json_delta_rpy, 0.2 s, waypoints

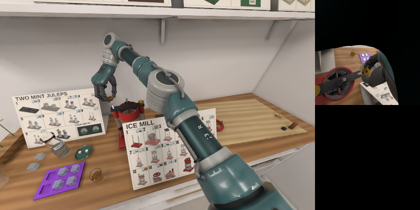R 579 89 311, -2 1 -100, -73 68 2, 21, tips 15 28 124, 24 63 125, 6 65 124, -10 43 56, -22 42 51. Base. Head -14 37. Camera 139 -21 573, 77 -20 -61, -25 -97 0

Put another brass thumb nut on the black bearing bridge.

{"arm": {"position": {"x": 2.2, "y": 1.3, "z": -18.2}, "rotation": {"roll": -0.1, "pitch": -0.3, "yaw": 0.2}, "grip": 0.07, "thumb": {"thumb_x": 0.8, "thumb_y": 13.3, "thumb_z": -3.9}, "index": {"index_x": -1.0, "index_y": -5.8, "index_z": -1.4}, "middle": {"middle_x": -0.1, "middle_y": -6.6, "middle_z": -2.6}, "ring": {"ring_x": -0.2, "ring_y": 0.3, "ring_z": -0.2}, "little": {"little_x": 0.4, "little_y": 0.0, "little_z": 0.0}}}
